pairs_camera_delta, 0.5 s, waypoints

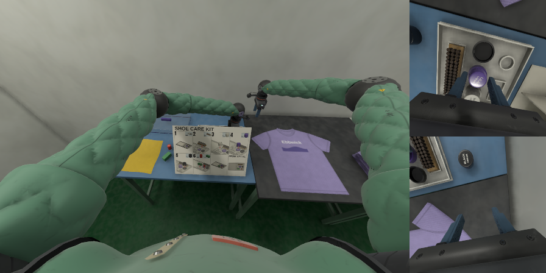R 390 -183 1040, 0 66 75, 5 -75 66, 63. L 203 -26 997, 0 66 75, -6 75 -66, 46. Base. Head 0 48. Camera 774, 0 -66 -75

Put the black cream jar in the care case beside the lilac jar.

R: position x=-103 y=+16 z=+25 rotation rx=-0.2 ry=+0.3 rz=-0.2 | L: position x=-80 y=-21 z=-29 rotation rx=+0.1 ry=+0.2 rz=+0.0 | base forward=+0 left=+0 turn_left=+0.0
